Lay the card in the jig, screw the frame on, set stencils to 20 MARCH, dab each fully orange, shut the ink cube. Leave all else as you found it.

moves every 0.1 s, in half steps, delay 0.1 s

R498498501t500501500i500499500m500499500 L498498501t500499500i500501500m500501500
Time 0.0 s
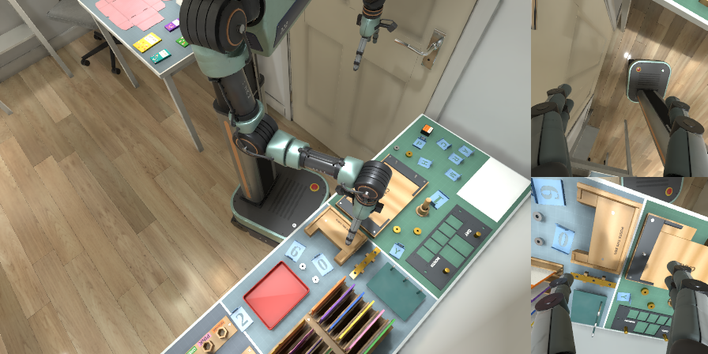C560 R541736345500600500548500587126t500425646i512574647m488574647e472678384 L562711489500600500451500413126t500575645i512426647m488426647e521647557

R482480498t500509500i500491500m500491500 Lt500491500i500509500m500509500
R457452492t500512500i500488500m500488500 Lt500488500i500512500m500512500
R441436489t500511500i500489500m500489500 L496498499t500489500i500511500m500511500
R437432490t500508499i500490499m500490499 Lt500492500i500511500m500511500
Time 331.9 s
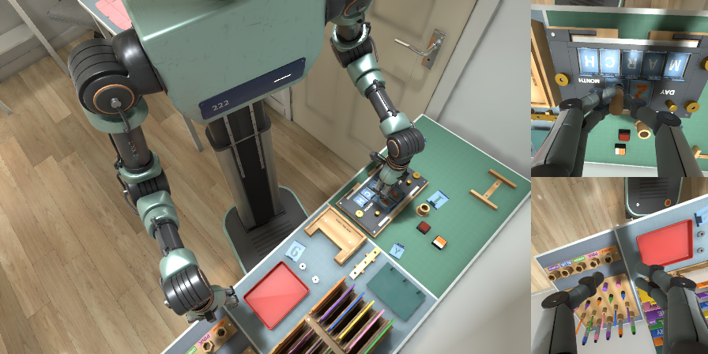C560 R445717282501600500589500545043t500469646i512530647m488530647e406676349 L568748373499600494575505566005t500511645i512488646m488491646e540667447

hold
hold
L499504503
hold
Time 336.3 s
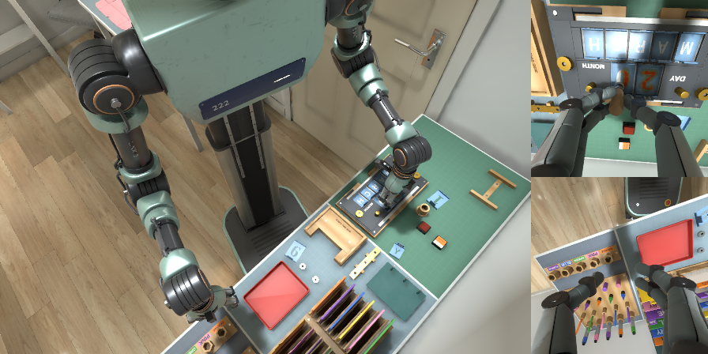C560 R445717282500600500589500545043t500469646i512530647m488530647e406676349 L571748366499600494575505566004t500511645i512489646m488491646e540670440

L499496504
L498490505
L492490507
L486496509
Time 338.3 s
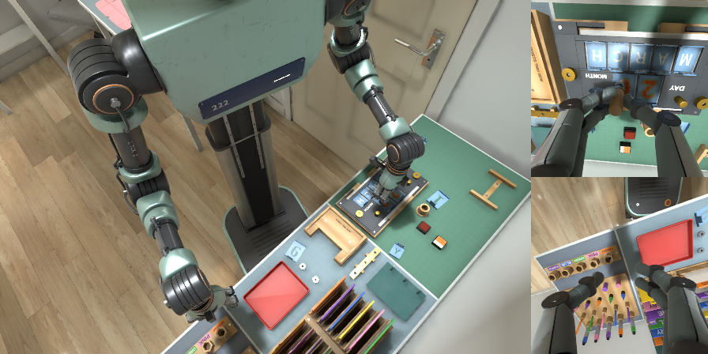C560 R445717282501600500589500545043t500469646i512530647m488530647e406676349 L567748370498600494575505566004t500511645i512489646m488491646e538669444

hold
L499502503
L499496503
L499490504
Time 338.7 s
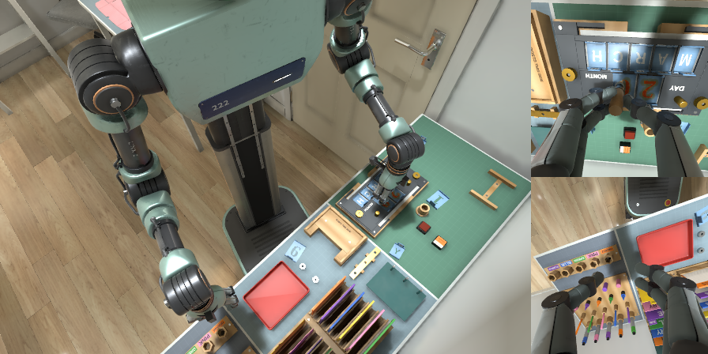C560 R445717282500600500589500545043t500469646i512530647m488530647e406676349 L567747370498600494575505566005t500512645i512489646m488491646e538669444

L495490510
L493496515
L494506513
L496512506
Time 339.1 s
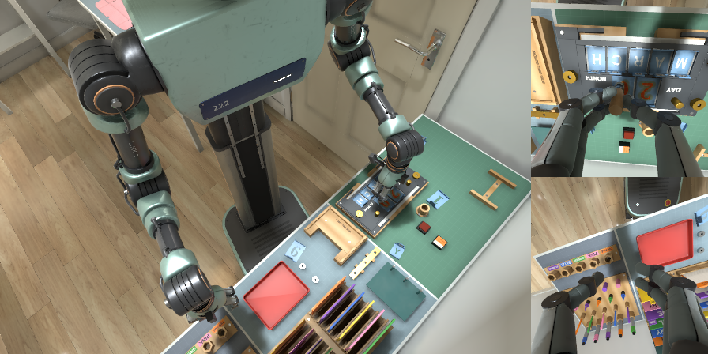C560 R445717282500600500589500545043t500469646i512530647m488530647e406676349 L566747372498600494575505566005t500512645i512489646m488491646e538668446

hold
hold
L501504502
hold
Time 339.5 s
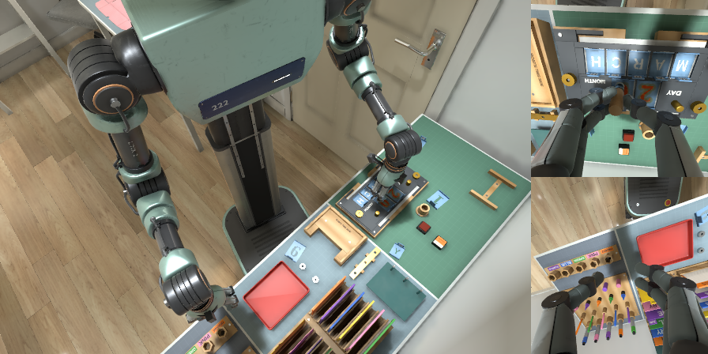C560 R445717282501600500589499545043t500469646i512530647m488530647e406676349 L566748372499600494575505566004t500511645i512489646m488491646e538668446

hold
L499504503
hold
hold
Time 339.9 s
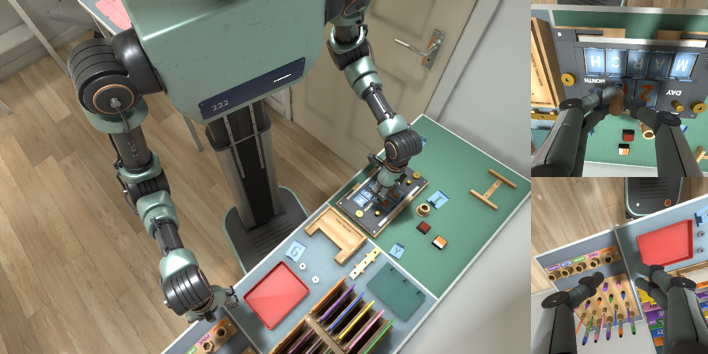C560 R445717282500600500589500545043t500469646i512530647m488530647e406676349 L566748372498600494575505566004t500511645i512489646m488491646e538668446

hold
hold
hold
hold
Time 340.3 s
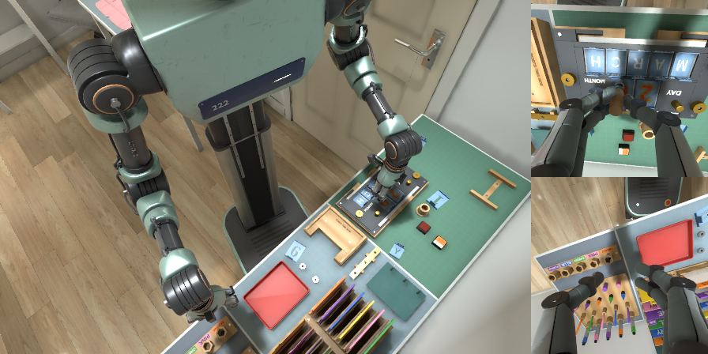C560 R445717282500600500589500545043t500469646i512530647m488530647e406676349 L566748372498600494575505566004t500511645i512489646m488491646e538668446

hold
L499502503
L499496503
L502484499
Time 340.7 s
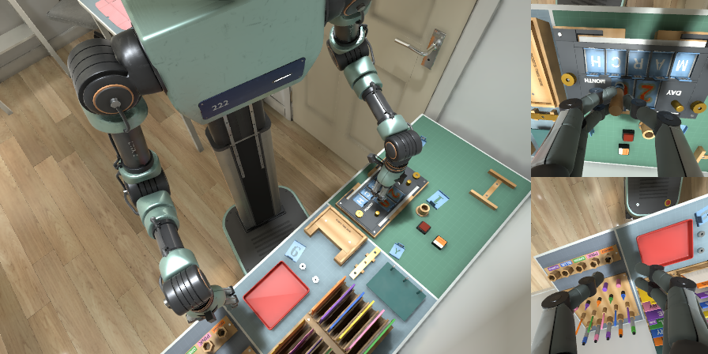C560 R445717282500600500589500545043t500469646i512530647m488530647e406676349 L566747372498600494575505566005t500512645i512489646m488491646e538668446

L514458491
L531440479
L555456457
L577482441
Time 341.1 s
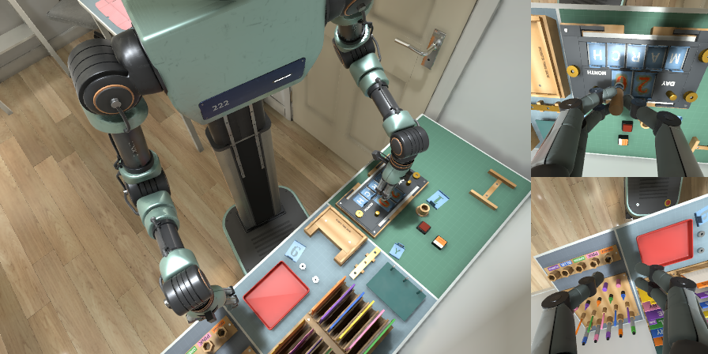C560 R445717282501600500589500545043t500469646i512530647m488530647e406676349 L571739368499600494575505566005t500512645i512489646m488491646e546667444

L588496436
L588500436
L581510440
L569522448
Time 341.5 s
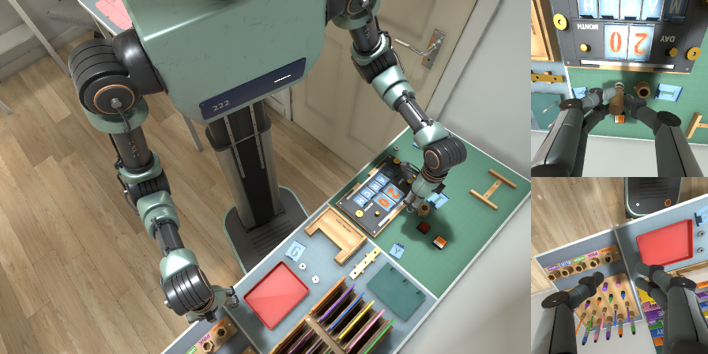C560 R445717282500600500589500545043t500469646i512530647m488530647e406676349 L590739355498600494575505566005t500512645i512489646m488491646e557670426

L540538469
L513548489
L498540501
L496522501
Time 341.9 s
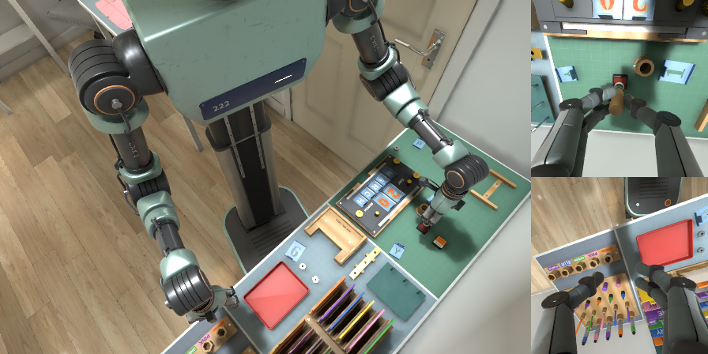C560 R445717282500600500589500545043t500469646i512530647m488530647e406676349 L597748349498600494575505566005t500512645i512489646m488491646e557671417

hold
hold
hold
L499496504
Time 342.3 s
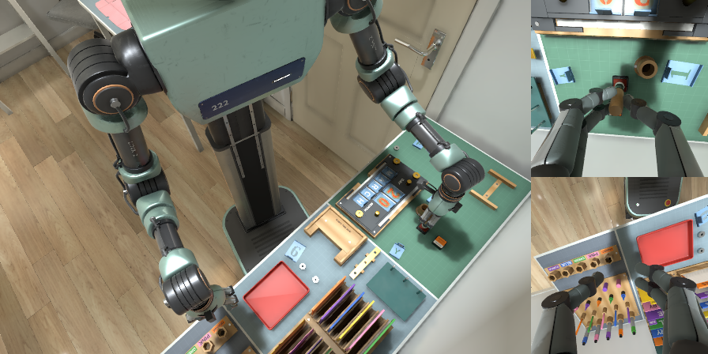C560 R445717282501600500589500545043t500469646i512530647m488530647e406676349 L597749348498600494575505566004t500511645i512489646m488491646e556671417

L498484507498500501500
L494456519
L489434536
L477450567
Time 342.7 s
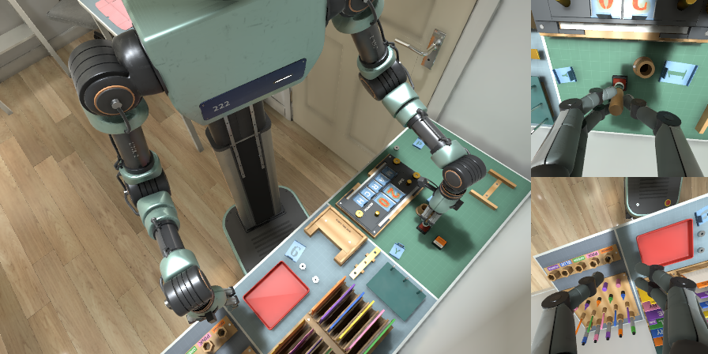C560 R445717282500600500589500545043t500469646i512530647m488530647e406676349 L597743351498600493575506566005t500512645i512489646m488491646e559669425

L466478592
L463494602
L463498606
L464500604
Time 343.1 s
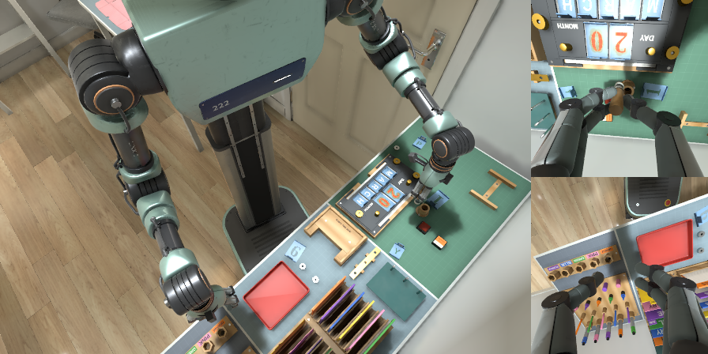C560 R445717282500600500589500545043t500469646i512530647m488530647e406676349 L590738370499600493575506566005t500512645i512489646m488491646e563657449

L464500604
L464504597
L466514590
L478534558
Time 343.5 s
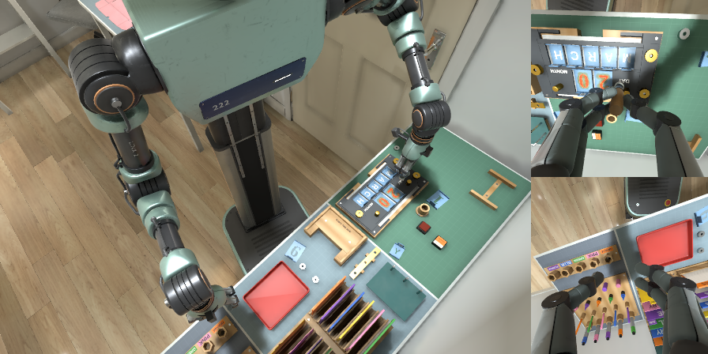C560 R445717282500600500589500545043t500469646i512530647m488530647e406676349 L582739392498600493575506566005t500512645i512489646m488491646e568639464

L490548527
L496540506
L498524501
L498510501
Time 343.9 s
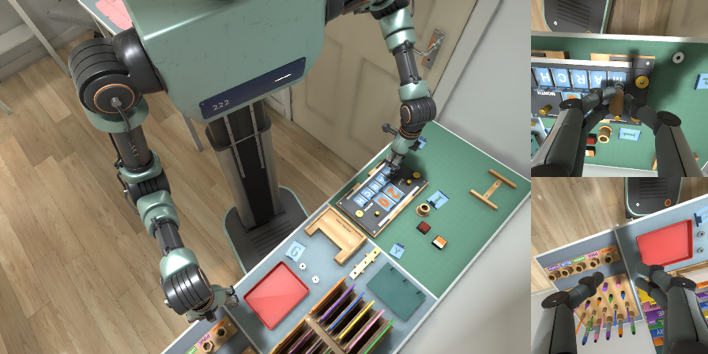C560 R445717282500600500589500545043t500469646i512530647m488530647e406676349 L580747397498600493575506566004t500512645i512489646m488491646e561645464

hold
L499496503
L498490501
L494490494
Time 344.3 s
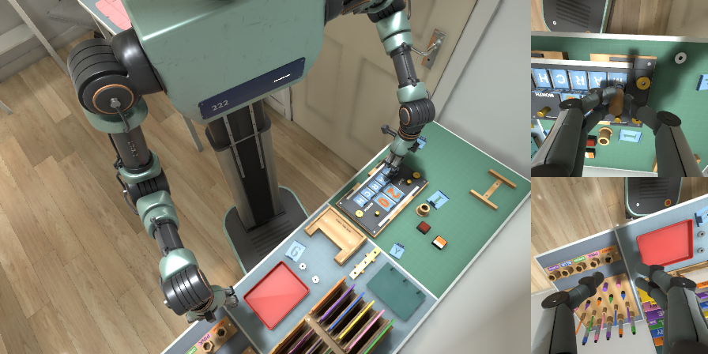C560 R445717282500600500589500545043t500469646i512530647m488530647e406676349 L580747397498600493575506566005t500512645i512489646m488491646e562644464

L485494488
L487504492
L495510498
L498508501
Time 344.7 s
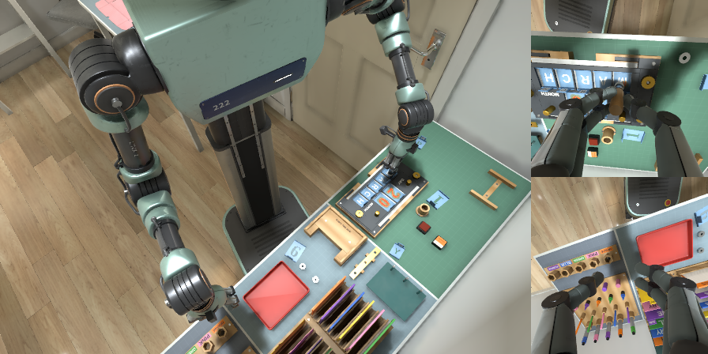C560 R445717282500600500589500545043t500469646i512530647m488530647e406676349 L578747396498600493575506566005t500512645i512489646m488491646e559647464

hold
L499504503
hold
L499496503
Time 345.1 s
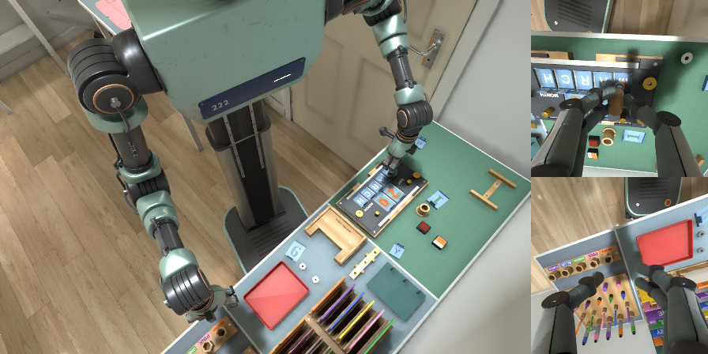C560 R445717282500600500589500545043t500469646i512530647m488530647e406676349 L578748395498600493575506566004t500511645i512489646m488491646e559647464

L497490503
L493490509
L488496515
L489504512
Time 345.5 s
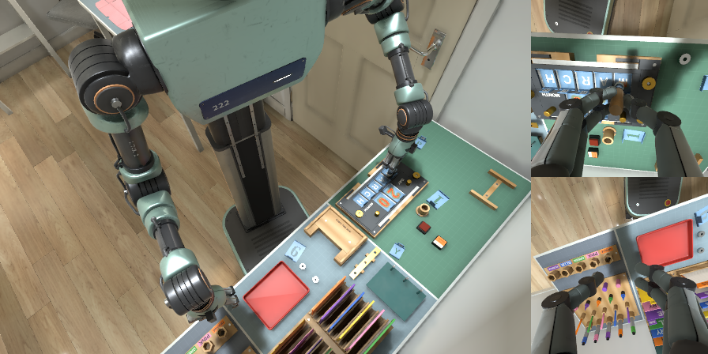C560 R445717282500600500589500545043t500469646i512530647m488530647e406676349 L577746397498600493575506566005t500512645i512489646m488491646e560645465

L493510505
L498508501
hold
L501504502
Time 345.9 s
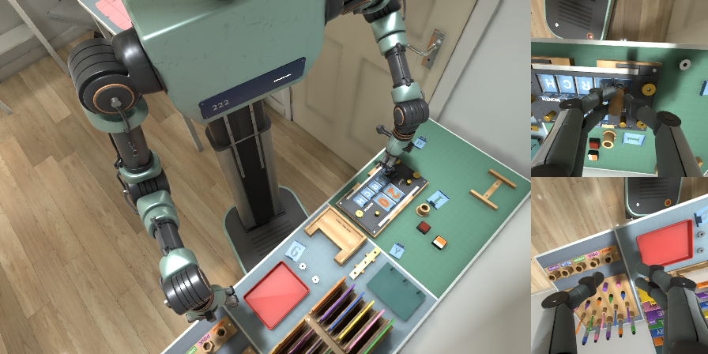C560 R445717282501600500589500545043t500469646i512530647m488530647e406676349 L576748398498600493575506566004t500511645i512489646m488491646e558646465

hold
hold
L501502502
L501496502
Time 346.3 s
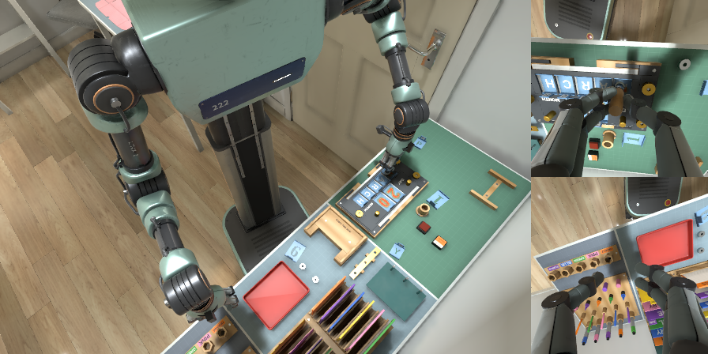C560 R445717282500600500589500545043t500469646i512530647m488530647e406676349 L576748397498600493575506566004t500511645i512489646m488491646e558646465

L501490504
L507490508
L510496511
L510504509
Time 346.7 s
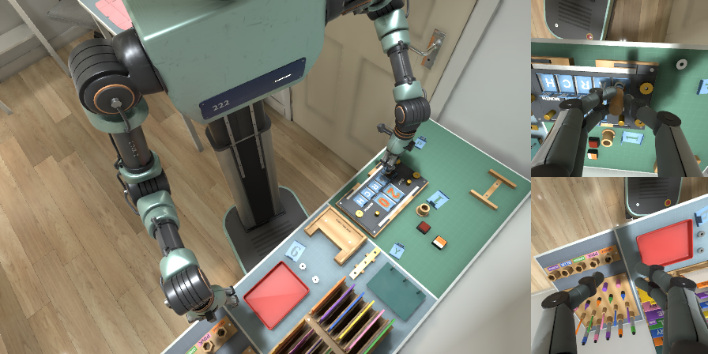C560 R445717282500600500589500545043t500469646i512530647m488530647e406676349 L578746399498600493575506566005t500512645i512489646m488491646e561643466

L502512506
hold
L498502501
hold
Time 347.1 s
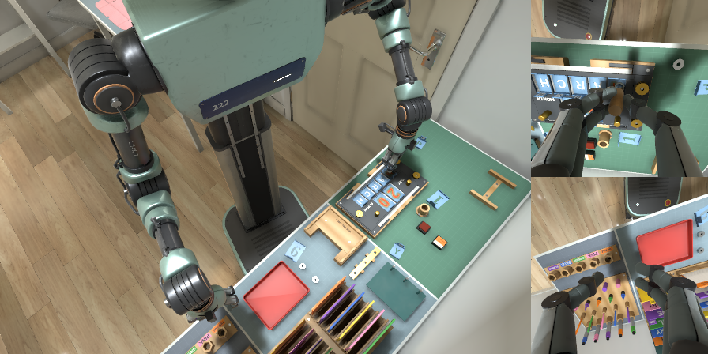C560 R445717282500600500589500545043t500469646i512530647m488530647e406676349 L578748399498600493575506566004t500511645i512489646m488491646e561644466

hold
hold
hold
hold
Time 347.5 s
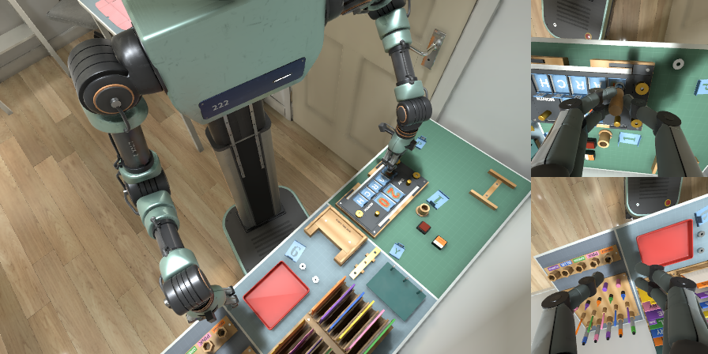C560 R445717282500600500589500545043t500469646i512530647m488530647e406676349 L579748399498600493575506566004t500511644i512489646m488491646e561644466

hold
hold
hold
hold
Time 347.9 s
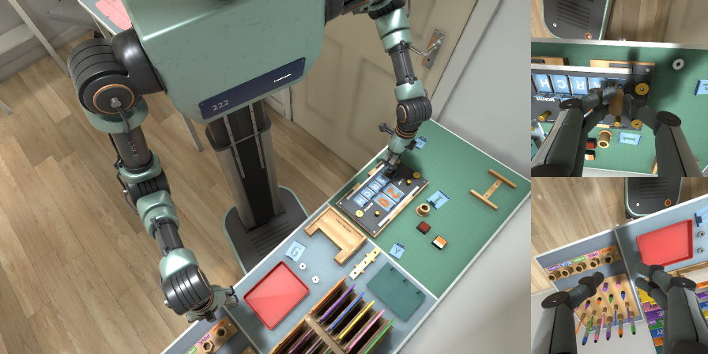C560 R445717282500600500589500545043t500469646i512530647m488530647e406676349 L579748399498600493575506566004t500511644i512489646m488491646e561644466

hold
hold
L498496501
L500484500
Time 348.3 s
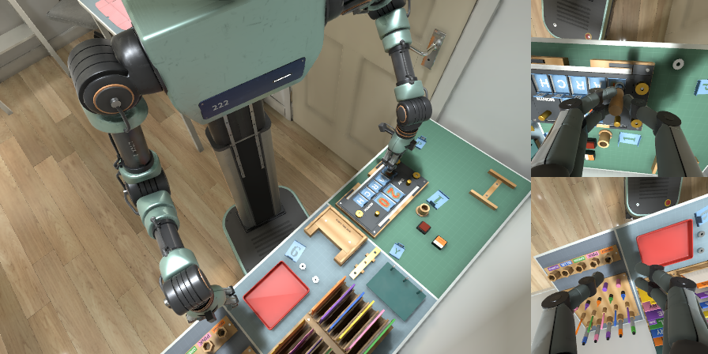C560 R445717282500600500589500545043t500469646i512530647m488530647e406676349 L579748399498600493575506566004t500511645i512489646m488491646e561643466

L504460488
L509442471
L518454443
L527480421
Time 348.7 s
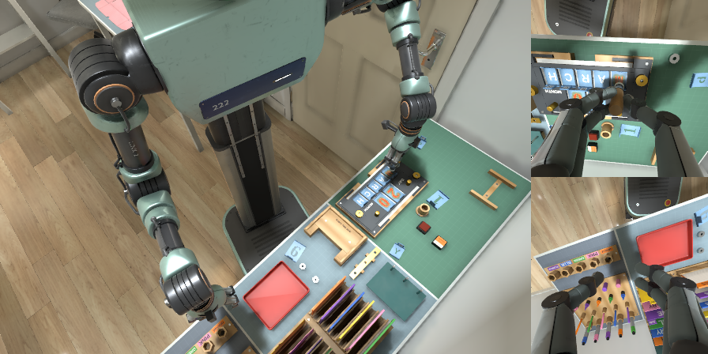C560 R445717282500600500589500545043t500469646i512530647m488530647e406676349 L580739395498600493575506566004t500512645i512489646m488491646e569639464

L530494409
L532498408
L532498408
L532498408
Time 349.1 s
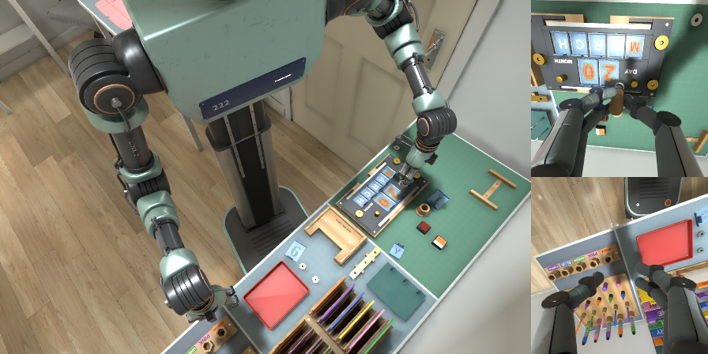C560 R445717282500600500589500545043t500469646i512530647m488530647e406676349 L587738376498600493575506566004t500512645i512489646m488491646e562657449

L532498408
L531502413
L529514418
L524526435
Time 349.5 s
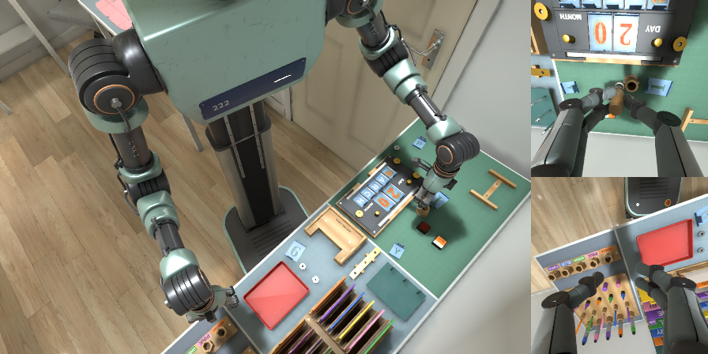C560 R445717282500600500589500545043t500469646i512530647m488530647e406676349 L595739356498600493575506566004t500512645i512489646m488491646e559668427

L511538464
L502546487
L499534503
L499518503
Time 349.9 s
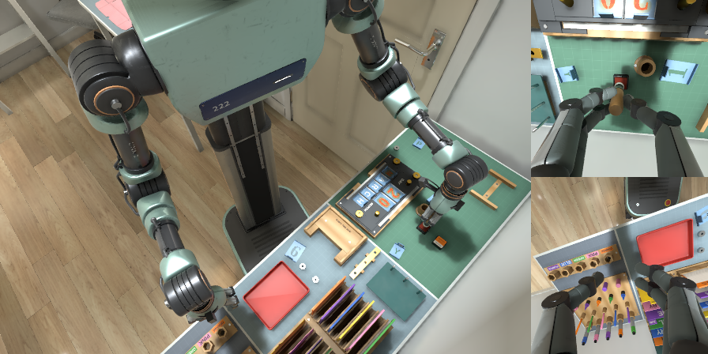C560 R445717282500600500589500545043t500469646i512530647m488530647e406676349 L597748348498600494575506566004t500512645i512489646m488491646e557671418

L499508503
Lt500487494
hold
hold
